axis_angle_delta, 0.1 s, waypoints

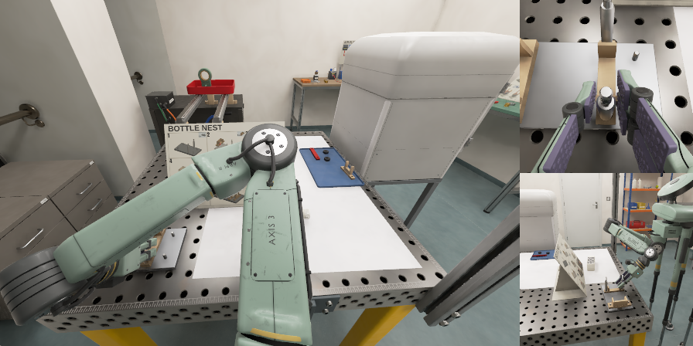R 545 297 61, 69 5 -72, 8 -100 0, 23. Base. Head 0 34. Camera 244 0 502, 83 0 -56, 0 -100 0

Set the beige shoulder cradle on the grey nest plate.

position: 0.0 0.0 -0.1; rotation: 0.64 0.06 -0.76 0.7; gripper: 1.3
base: 0.0 0.0 0.0
head: 0.4 0.0
